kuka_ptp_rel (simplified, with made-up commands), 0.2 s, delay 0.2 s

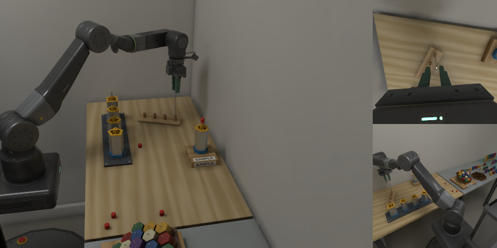R joints -31 57 36 0 88 18, 686 300 978, 0 0 -100, 23 -97 0, 22. Torso joints 410. Base. Camera 391 -1177 1672, 20 84 -50, 98 -21 4

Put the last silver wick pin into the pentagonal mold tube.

PTP_REL {A1 -0.02, A2 0.13, A3 1.28, A4 0.00, A5 -1.40, A6 0.02}
